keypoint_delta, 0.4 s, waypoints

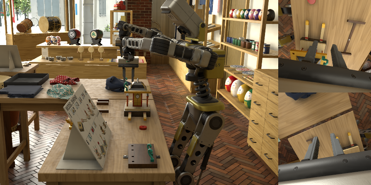R -94 313 2275, 4 97 26, 99 0 -14, 30. L -53 390 1838, 0 100 0, -100 0 5, 35. Base. Camera 640, 0 24 97, 100 -2 0

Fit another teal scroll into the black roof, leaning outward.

R500500501499500497499500498 L510520430507500470493500530 B500500500
